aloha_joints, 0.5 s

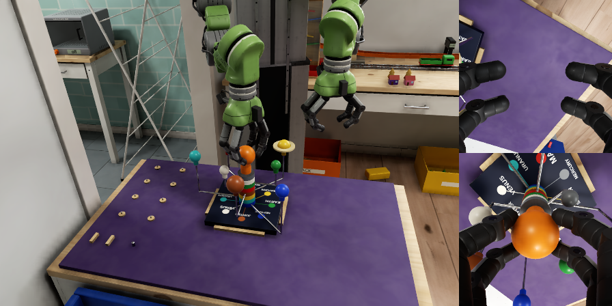R joints -5 -16 51 75 124 142 3, 463 -165 958, 0 0 -100, -58 81 0, 30, tips 19 -23 146, 18 23 146, -18 22 146, -18 -23 146. L joints -23 -19 51 85 112 157 51, 408 60 981, 0 0 -100, -11 99 0, 50, tips 19 33 132, 18 -33 132, -18 -33 132, -18 33 132. Torso joints 829. Base. Camera 1193 -239 1408, -85 4 -52, 8 99 -6
[-0.400, -0.335, 0.882, 1.482, 1.955, 2.743, 0.893, 0.40, 0.019, 0.033, 0.132, 0.018, -0.033, 0.132, -0.018, -0.033, 0.132, -0.018, 0.033, 0.132, -0.084, -0.272, 0.890, 1.311, 2.171, 2.486, 0.057, 0.24, 0.019, -0.023, 0.146, 0.018, 0.023, 0.146, -0.018, 0.022, 0.146, -0.018, -0.023, 0.146, 0.829, 0.000, 0.000, 0.000]

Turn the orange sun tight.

[-0.401, -0.338, 0.882, 1.484, 1.954, 2.743, 0.893, 0.40, 0.019, 0.033, 0.132, 0.018, -0.033, 0.132, -0.018, -0.033, 0.132, -0.018, 0.034, 0.132, -0.086, -0.169, 0.682, 1.473, 2.065, 2.612, 1.067, 0.12, 0.019, -0.013, 0.142, 0.018, 0.009, 0.141, -0.018, 0.009, 0.142, -0.018, -0.010, 0.142, 0.829, 0.000, 0.000, 0.000]
